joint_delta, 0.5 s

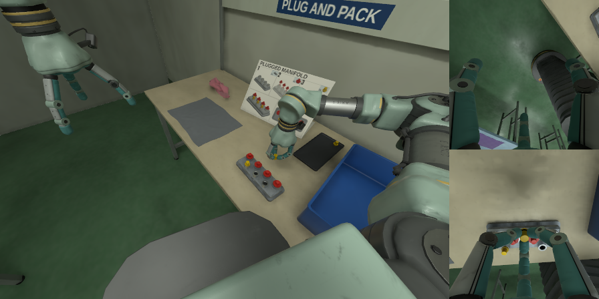R joints 89 68 -98 117 -125 99 37, 412 -361 112, 0 0 -100, -95 33 0, 12, tips 0 -13 146, 12 7 146, -12 7 146. L joints 121 27 -99 81 -107 124 -80, 520 154 385, 0 0 -100, 0 -100 0, 142, tips 0 82 147, 71 -41 147, -71 -41 147. Torso joints 389. Base. Head -20 48. Camera 100 -28 602, 63 -23 -75, -34 -94 0

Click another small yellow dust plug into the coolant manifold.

R475407527583473524665488t500502499i497498499m503498499 L500500500501500500501500 B500500500
